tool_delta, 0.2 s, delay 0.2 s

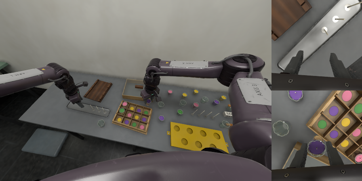R 89 580 364, 0 100 0, -89 0 -45, 40. L -382 593 359, 0 100 0, 45 0 -89, 58. Base. Head -9 52. Camera 1563, 0 79 62, 100 0 0

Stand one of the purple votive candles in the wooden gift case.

R484562513500500500495 L499500501500500500500 B500500500 E500500
